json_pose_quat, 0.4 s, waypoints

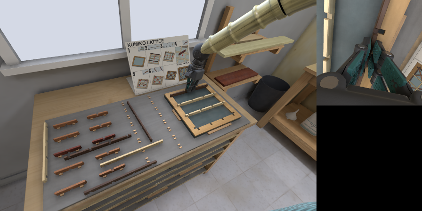R 712 -457 62, 0 0 -100, 99 -14 0, 7. Base. Camera 268 131 621, 54 -43 -72, -55 -83 8
{"arm": {"position": [0.712, -0.457, 0.062], "rotation": [0.001, -0.754, -0.657, 0.001], "gripper": 0.007}, "base": [0.000, 0.000, 0.000]}

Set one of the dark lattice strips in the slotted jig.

{"arm": {"position": [0.712, -0.457, 0.053], "rotation": [0.000, -0.754, -0.657, 0.001], "gripper": 0.000}}
